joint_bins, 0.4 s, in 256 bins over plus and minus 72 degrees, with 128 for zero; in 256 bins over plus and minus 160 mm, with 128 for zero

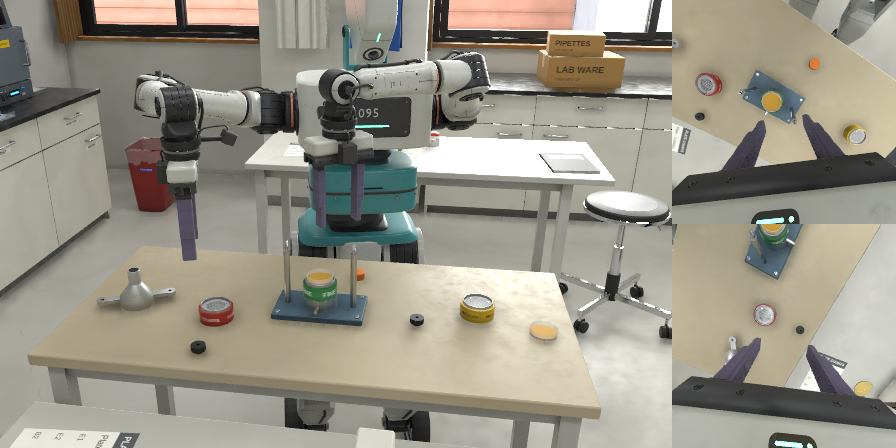R joints 114 51 -107 73 -76 97 -74, 529 -381 202, 0 0 -100, 100 9 0, 85. L joints 115 -8 -100 64 118 -89 94, 450 -97 214, 0 0 -100, -42 91 0, 69. Torso joints 315. Base. Camera 1654 -201 693, -92 8 -38, 8 100 0

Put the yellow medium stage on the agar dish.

128 128 128 128 128 128 128 170 128 154 124 153 125 132 125 181 127 128 128 128
